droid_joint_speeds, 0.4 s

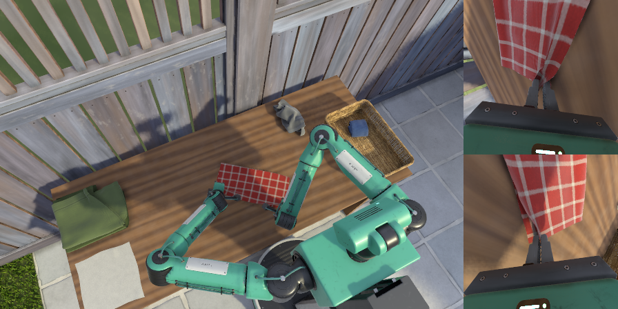R joints 92 -10 -125 117 67 -91 82, 370 11 824, 44 -34 -83, 64 -53 56, 3. L joints 83 59 -115 115 38 -40 -43, 581 260 824, 54 -23 -81, -64 52 -57, 10. Torso joints 638. Base. Camera 75 438 2326, 39 -19 -90, -43 -90 1

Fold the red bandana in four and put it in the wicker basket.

[0.01, 0.00, 0.02, 0.00, 0.01, -0.01, 0.00, 0.86, 0.01, 0.01, 0.00, 0.01, 0.02, 0.00, -0.01, 0.86, 0.000, 0.000, 0.000, 0.000]
